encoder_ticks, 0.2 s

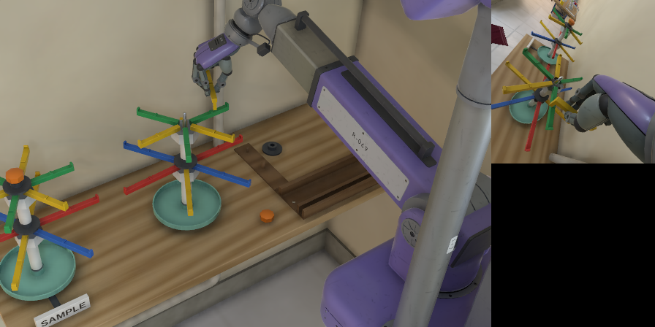R joints 1 101 126 32 -84 -71, 684 91 327, 7 -5 -100, 35 94 -2, 7, tips 15 37 122, 24 59 122, 6 58 123, -8 28 65, -17 31 57. Torso joints 660. Base. Camera -457 808 1297, 61 -44 -66, -56 -83 3
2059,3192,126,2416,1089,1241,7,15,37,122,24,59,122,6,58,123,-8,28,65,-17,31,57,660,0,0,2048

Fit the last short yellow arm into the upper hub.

2015,3175,148,2410,1135,1338,0,18,59,112,22,49,119,5,47,118,-8,29,64,-16,31,58,660,0,0,2048
